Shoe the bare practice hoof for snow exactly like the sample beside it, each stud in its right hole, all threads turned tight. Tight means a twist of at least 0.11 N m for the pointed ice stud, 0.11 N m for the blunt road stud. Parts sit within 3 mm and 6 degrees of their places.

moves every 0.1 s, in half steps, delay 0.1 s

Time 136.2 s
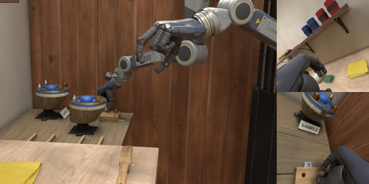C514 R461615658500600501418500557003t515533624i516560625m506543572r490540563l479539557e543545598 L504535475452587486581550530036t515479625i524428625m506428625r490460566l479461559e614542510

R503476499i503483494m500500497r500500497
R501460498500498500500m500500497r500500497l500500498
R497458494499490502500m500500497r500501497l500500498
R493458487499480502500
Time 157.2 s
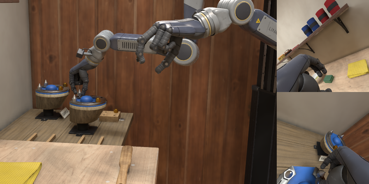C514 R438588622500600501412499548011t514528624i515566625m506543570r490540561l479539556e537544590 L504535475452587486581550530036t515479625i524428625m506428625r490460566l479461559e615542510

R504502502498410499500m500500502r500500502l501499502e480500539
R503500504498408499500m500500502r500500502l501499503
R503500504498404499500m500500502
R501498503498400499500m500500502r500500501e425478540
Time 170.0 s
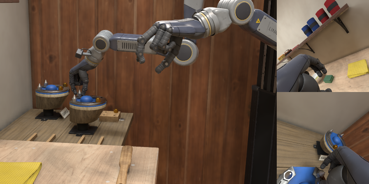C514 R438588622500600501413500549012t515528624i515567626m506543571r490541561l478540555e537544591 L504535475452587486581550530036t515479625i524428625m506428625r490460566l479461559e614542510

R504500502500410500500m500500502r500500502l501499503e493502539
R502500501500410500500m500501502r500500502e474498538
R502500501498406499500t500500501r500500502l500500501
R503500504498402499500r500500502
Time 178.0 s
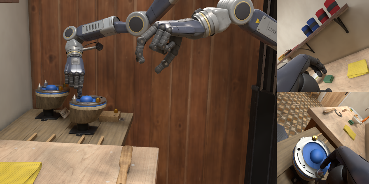C514 R438588623499600500523500403013t515527625i516566626m507543574r490540566l479539559e498521621 L504535475452587486581550530036t515479625i524428625m506428625r490460566l479461559e614542510

R505500498500498500500
hold
hold
R501498498500502500500t500506500i500494500
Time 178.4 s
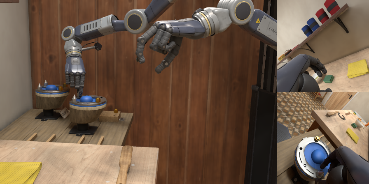C514 R439589623500600500526500403013t515527625i516566626m507543574r490540566l479539559e496519621 L504535475452587486581550530036t515479625i524428625m506428625r490460566l479461559e615542510

hold
R501500498500504500500t500506500i500493500
R503500499500508500500i501493500
R505500498500518500500t500508497i501491497
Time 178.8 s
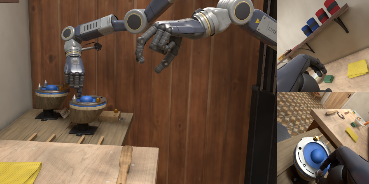C514 R438589623500600500523500403005t515532625i515561626m507543574r490540566l479539559e496519621 L504535475452587486581550530036t515479625i524428625m506428625r490460566l479461559e614542510

R504500497502530501500t502522491i504478490m500500497r500500498l500500498
R503500499502560501500t505535484i507467482r500500497
R503498499499588502500t506537482i507466481m500500497l501500497
R503498499499600502500t506537482m500500497r500500497
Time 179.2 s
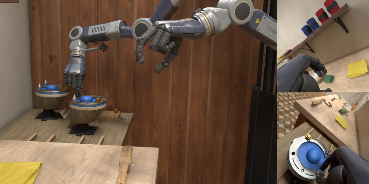C514 R438589623500600501488501401003t514533624i516558625m507543572r490540564l479539557e503527619 L504535475452587486581550530036t515479625i524428625m506428625r490460566l479461559e615542510

R504498497500604500500m500500497r500500497l501501498
R504498497500604500500m500500497l500500498
R502498496500602500500t508537482m500500497r500500497l500500498
R502498496499600502500
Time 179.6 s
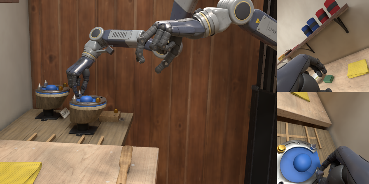C514 R438589623500600500421500439002t512533624i516558625m507544568r490540561l479540555e522540607 L504535475452587486581550530036t515479625i524428625m506428625r490460566l479461559e614542510

R503498495499598502500t510537482m500500497r500501497l500501498
R503498495500590500500
R503498495500582500500m500500497r500501498l500501498
R501498494502580501500
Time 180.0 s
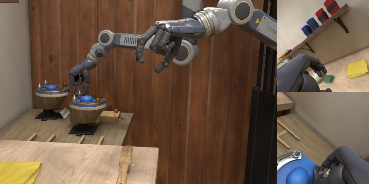C514 R438589623500600500400500506002t512534624i516559625m507544565r490541558l478541553e537544600 L504535475452587486581550530036t515479625i524428625m506428625r490460566l479461559e614542510

R501498494502580501500
R501498494500578500500t511536482m500501499r500501499l500501499
R501498494500572500500
R499496493500564500500
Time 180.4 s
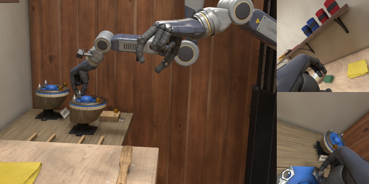C514 R438589623499600500421500562002t511534624i517559625m507544563r490542557l478541551e539545597 L504535475452587486581550530036t515479625i524428625m506428625r490460566l479461559e614542510

R499496493501556498500t513536482r499502499
R501496494501550498500
R501496494501546498500t516536482i506466481
R500496496501540498500
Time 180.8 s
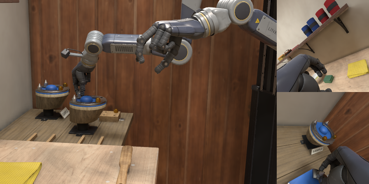C514 R438589623499600500453500588002t507535623i517558625m507545563r490543556l478542551e532543595 L504535475452587486581550530036t515479625i524428625m506428625r490460566l479461559e614542510

R501496494501536498500t519536482
R501496494500528500500
R501496494500514500500
R501496494499504497500t521536481i506467481
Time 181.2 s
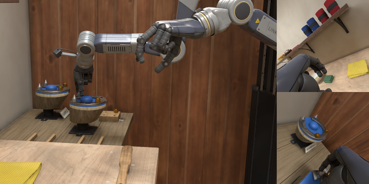C514 R438589623498600500475499597001t506535623i517558625m507545563r489543556l478542551e526541593 L504535475452587486581550530036t515479625i524428625m506428625r490460566l479461559e615542510

hold
Rt522536481
Rt515523492i503479491
Rt502504499i500496499
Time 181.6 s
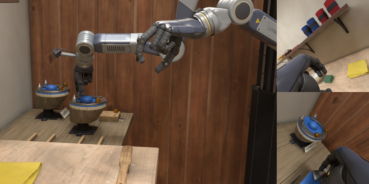C514 R438589623499600500476500597002t507535623i517558625m507545563r489543556l478542551e525541593 L504535475452587486581550530036t515479625i524428625m506428625r490460566l479461559e614542510

Rt500499500i500501500
R503496495t501498500i501502500
Rt501496500i500503500
Rt503493500i500505499m500500502r500499501l500499501
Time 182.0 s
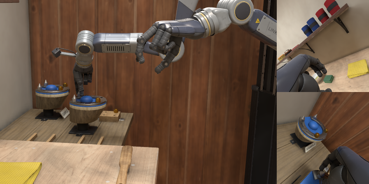C514 R438589623499600500476500597006t506533623i517562626m507545563r489543556l478542551e525541592 L504535475452587486581550530036t515479625i524428625m506428625r490460566l479461559e614542510

Rt506492501i499507499m500499506r500499502
Rt506495501i498507499r500498506l501498505
Rt505498501i498503500m499500506r500499504l501499503
Rt503500500i499500500m499500506r500499506l501499506
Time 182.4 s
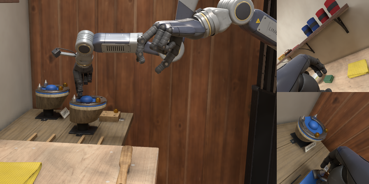C514 R438589622500600500476500597016t512525624i516570625m507544568r490541560l478540554e524541592 L504535475452587486581550530036t515479625i524428625m506428625r490460566l479461559e615542510

R502490501t503500500r500499505
R504468502m500500502l501499504
R512454508500498500500m500500501l500500502
R529462526500488500500m500500501r500500501
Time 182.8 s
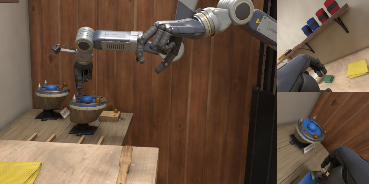C514 R438584623500600500475500597016t515525624i515570625m506543573r490540565l479539559e524541592 L504535475452587486581550530036t515479625i524428625m506428625r490460566l479461559e614542510

R548476547500480500500i500499500
R565488563500474500500
R572496569500468500500l501500500
R573500572500466500500
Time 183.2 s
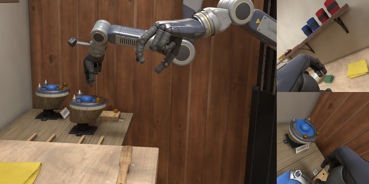C514 R450580634500600500460500591016t515525624i515569625m506543574r490540566l478539560e535544596 L504535475452587486581550530036t515479625i524428625m506428625r490460566l479461559e615542510

R570506570500468500500
R563524562502468501500
R552542552502468501500
R542556540500468500500
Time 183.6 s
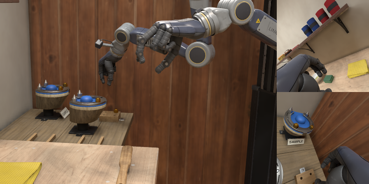C514 R464584648500600500438500578016t515525624i515569625m506543574r490540566l479539560e551545598 L504535475452587486581550530036t515479625i524428625m506428625r490460566l479461559e614542510

R534566531500470500500
R526572524500474500500
R521568520500478500500
R515552514502482501500
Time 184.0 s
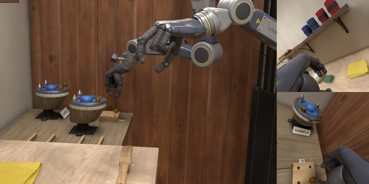C514 R471599655500600500423500563016t515525624i515569625m506543574r490540566l479539560e557545597 L504535475452587486581550530036t515479625i524428625m506428625r490460566l479461559e614542510

R511532510502488501500
R507512504
hold
hold
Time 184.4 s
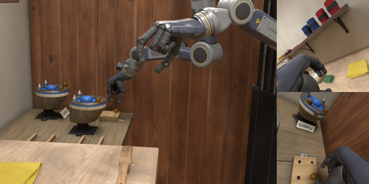C514 R472605657500600500418499558016t515525624i515569625m506543574r490540566l479539560e556545596 L504535475452587486581550530036t515479625i524428625m506428625r490460566l479461559e614542510

R500514500
R500530500498498499500
R501534503
R502532501
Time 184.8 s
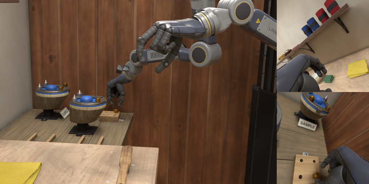C514 R472609656500600500418500557016t515525624i515569625m506543574r490540566l479539560e555545596 L504535475452587486581550530036t515479625i524428625m506428625r490460566l479461559e614542510

R502526501
R503520499
R503510499
hold
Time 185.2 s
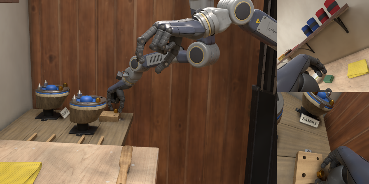C514 R472615656500600499418500557016t515525624i515569625m506543574r490540566l479539560e553545596 L504535475452587486581550530036t515479625i524428625m506428625r490460566l479461559e614542510

hold
hold
hold
R502500501
hold
R504498502
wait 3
Rt500504500i500496500
hold
Ri500496500
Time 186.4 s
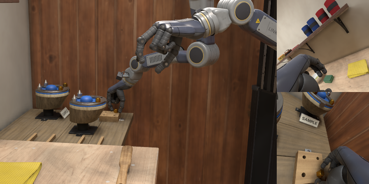C514 R472615657500600500418500557015t515526624i515568625m506543574r490540566l479539560e553545596 L504535475452587486581550530036t515479625i524428625m506428625r490460566l479461559e614542510

Rt500503500i500496500
Rt500503500i500496500
Ri500496500
Rt500503500i500496500
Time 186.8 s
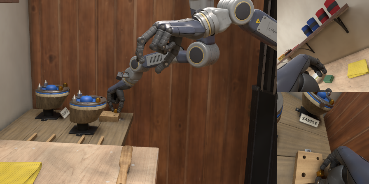C514 R472615657500600500418500557008t515530624i516563625m506543574r490540566l479539560e553545596 L504535475452587486581550530036t515479625i524428625m506428625r490460566l479461559e614542510

Rt500503500i501495500
Rt500499500i500499500
Rt500506498i501493497m500500499r500500499l500500499
Rt501513496i502487495m500500497r500500497l500500497
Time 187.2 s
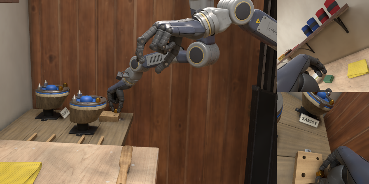C514 R472615657500600500418500557006t515531624i516561626m506543574r490540566l479539560e553545596 L504535475452587486581550530036t515479625i524428625m506428625r490460566l479461559e614542510

Rt502517494i503485494
R500488500i502486495m500500497r500500497l501500497
R500470500t502516495i502485495m500500497r500500497l501501498
R502460496500496500500m500500497l501501498
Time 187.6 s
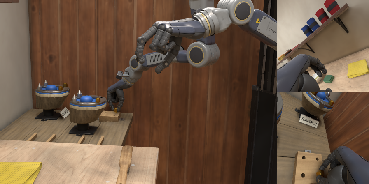C514 R472613657500600500418500557003t515533623i516560625m506544571r490540562l479539556e553545596 L504535475452587486581550530036t515479625i524428625m506428625r490460566l479461559e614542510

R500462491500488500500m500500497r500500497l500500498
R498462483500480500500
R494460477500470500500m500500497r500501497l500500498
R492456471500464500500
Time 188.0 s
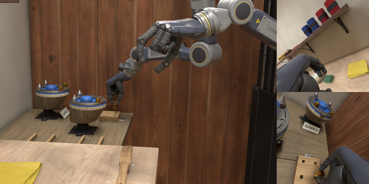C514 R471605654500600500412500547004t515533624i516560625m506544567r490540559l479540554e555545596 L504535475452587486581550530036t515479625i524428625m506428625r490460566l479461559e614542510

R492454471499464502500m500500497r500501498l500501498
R492454471500464500500
R492454471500462500500
R493454470500462500500t502515495m500501498r500501499l500501499
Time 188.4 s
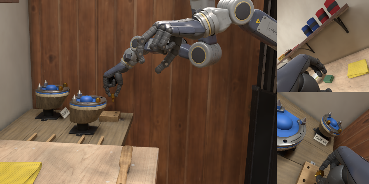C514 R469595648500600500402500520004t515533624i516560625m506544564r490541557l478541552e555545596 L504535475452587486581550530036t515479625i524428625m506428625r490460566l479461559e614542510

R494454472498464499500
R492454471497464501500
R492456471499464502500
R493460470500464500500
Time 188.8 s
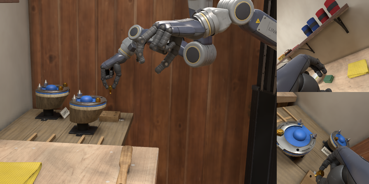C514 R467585641500600500400500492004t515533624i516560625m506545563r490542556l478542551e550545597 L504535475452587486581550530036t515479625i524428625m506428625r490460566l479461559e614542510

R492464464500462500500
R491474461498462499500
R488482458498464499500
R488488453500464500500
